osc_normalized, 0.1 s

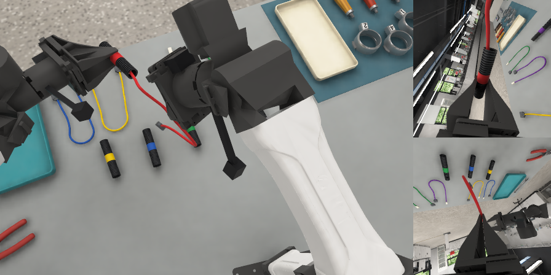R 368 -144 281, 41 50 -76, -56 80 23, 3. L 519 -55 261, 52 -84 -12, -23 0 -97, 20. Camera 154 -147 760, 32 -8 -94, -22 -98 1

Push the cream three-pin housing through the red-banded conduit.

[-0.001, 0.000, -0.002, -0.001, 0.004, -0.001, 1.00, 0.000, 0.000, 0.000, 0.000, 0.000, 0.000, 0.58]
